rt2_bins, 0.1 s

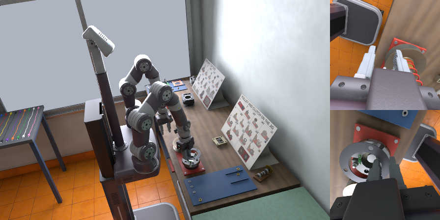R 301 -71 116, 1 -1 -100, -88 -48 0, 20. L 233 190 130, 1 0 -100, 99 17 1, 39. Base. Camera 43 -1240 1188, 12 84 -53, 97 -21 -11

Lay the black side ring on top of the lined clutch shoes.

0 127 129 123 129 129 129 254 128 128 128 128 128 128 148 128 128 128
